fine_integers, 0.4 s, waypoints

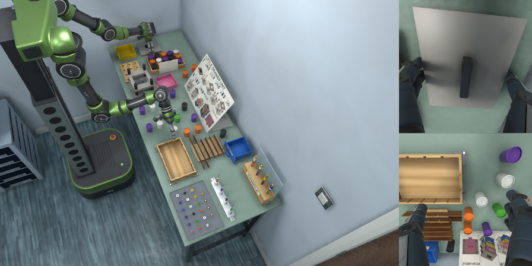R 459 -384 179, 0 0 -100, -9 100 0, 126, tips 0 -75 146, 12 74 147, -12 74 147. L 614 448 18, 0 0 -100, 3 100 0, 126, tips 0 74 144, 12 -72 146, -12 -72 146. Base. Camera 140 -1304 1669, 27 46 -84, 91 -40 7
45856,-38384,17888,1361,-31378,-61,12610,0,-7487,14558,1151,7366,14673,-1151,7367,14672,61429,44764,1790,-509,-31375,-55,12610,0,7399,14441,1152,-7184,14580,-1152,-7181,14568,0,0,0

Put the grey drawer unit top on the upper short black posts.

45833,-38390,17888,1361,-31376,-71,12610,0,-7483,14560,1152,7361,14675,-1151,7361,14675,61414,44777,2002,-503,-31385,-51,10886,0,1938,14665,1151,-2826,14960,-1151,-2898,14988,2,2,0
